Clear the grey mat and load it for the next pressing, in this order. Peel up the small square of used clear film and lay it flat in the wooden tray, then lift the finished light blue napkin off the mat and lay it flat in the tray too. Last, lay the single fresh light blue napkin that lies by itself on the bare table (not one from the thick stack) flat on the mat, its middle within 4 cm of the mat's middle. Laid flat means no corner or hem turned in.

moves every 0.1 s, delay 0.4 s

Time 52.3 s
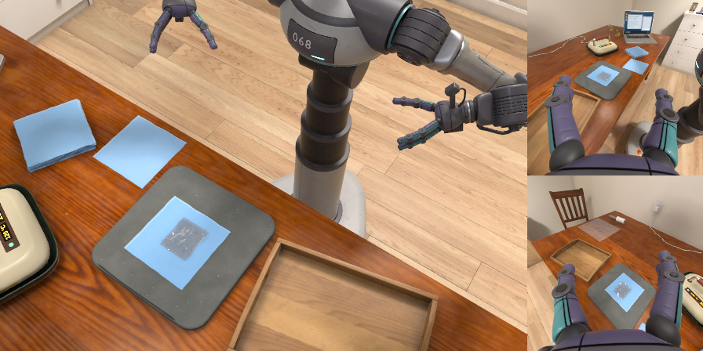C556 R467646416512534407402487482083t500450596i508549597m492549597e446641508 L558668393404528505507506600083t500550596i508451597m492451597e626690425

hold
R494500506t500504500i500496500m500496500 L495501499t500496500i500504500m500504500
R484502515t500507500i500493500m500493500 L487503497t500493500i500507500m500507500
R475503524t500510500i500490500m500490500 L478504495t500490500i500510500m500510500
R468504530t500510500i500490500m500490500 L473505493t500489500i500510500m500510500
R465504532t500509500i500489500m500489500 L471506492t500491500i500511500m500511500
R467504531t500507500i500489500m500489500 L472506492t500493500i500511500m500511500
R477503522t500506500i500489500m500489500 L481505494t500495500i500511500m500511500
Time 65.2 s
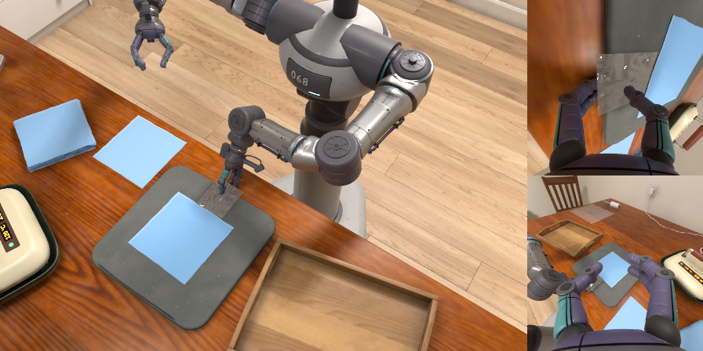C556 R446674435512534407402487482026t500481596i508518597m492518597e446685524 L478747411470585456452447430018t500514597i508484597m492484597e536702398

Lt500494500i500506500m500506500
Li500505500m500505500
Lt500495500i500505500m500505500
Lt500495499i500506499m500506499
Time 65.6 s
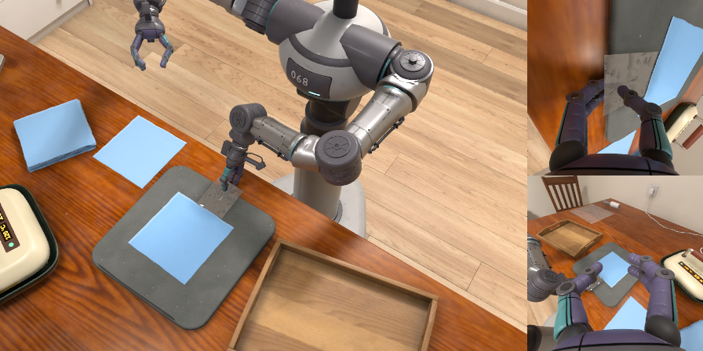C556 R446674435512534407402487482026t500481596i508518597m492518597e446685524 L478746412470585456452447430005t500507596i508491597m492491597e535702398

Li500507499m500507499
Lt500496498i500503498m500504498
Lt500495498i500504498m500504498
hold
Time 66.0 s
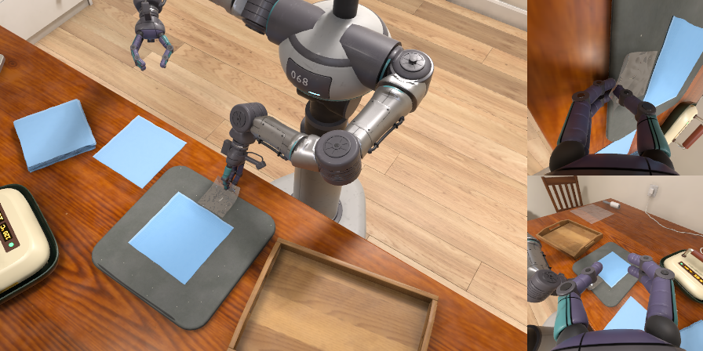C556 R446674435512534407402487482026t500481596i508518597m492518597e446685524 L478746412470585456452447430000t500503597i508495598m492495598e535702398

L500497500
L500491499
L501483498
L503474496
L505468494
L506466493
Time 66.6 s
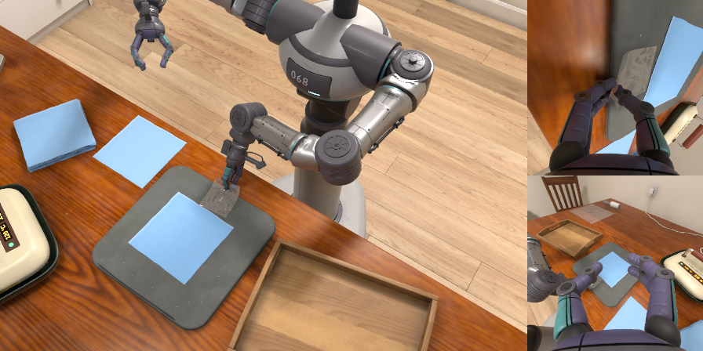C556 R446674435512534407402487482026t500481596i508518597m492518597e446685524 L478745412470585456452447430000t500503597i508496598m492496598e535701398

L505471494
L502485497
L501496499
L500499500
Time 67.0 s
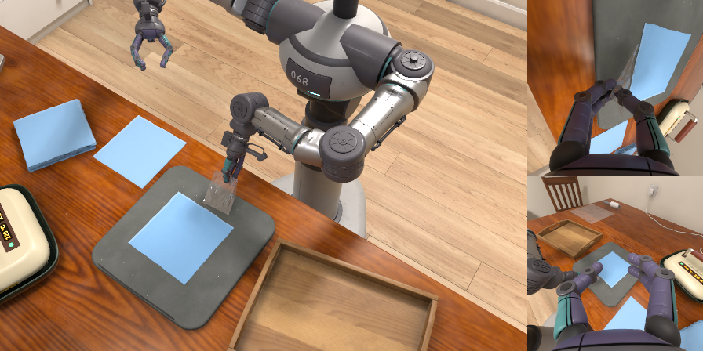C556 R446674435512534407402487482026t500481596i508518597m492518597e446685524 L479735410470585456452447430000t500502597i508496598m492496598e537696396

hold
L504499496500498500500
L514496486499495501500
L523492476498493502500
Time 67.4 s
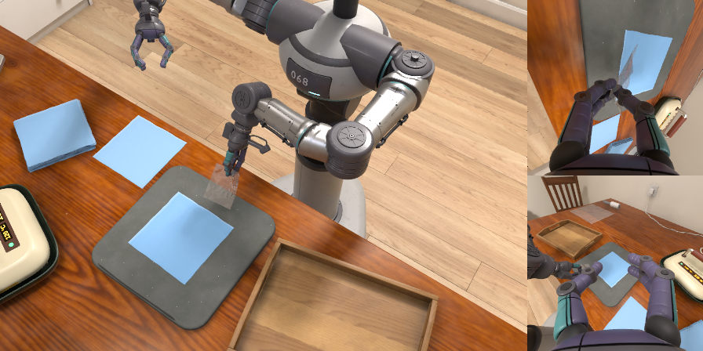C556 R446674435512534407402487482026t500481596i508518597m492518597e446685524 L481727409470585456452447430000t500502597i508496598m492496598e539691395

L529490469497491501500
L532489466496489501500
L534489465496488501500
L534489464496488501500e536490489
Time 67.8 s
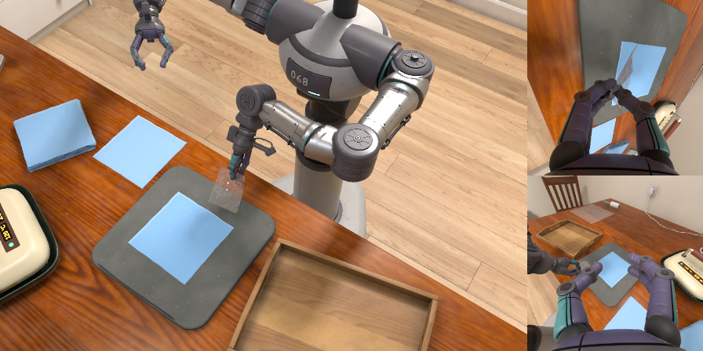C556 R446674435512534407402487482026t500481596i508518597m492518597e446685524 L485726404472584454456446429000t500502597i508496598m492496598e541691393

L534489464496489502500e537490492
L534489464497489502500e538494494
L534489465497489501500e534497497
L532492466497489501500
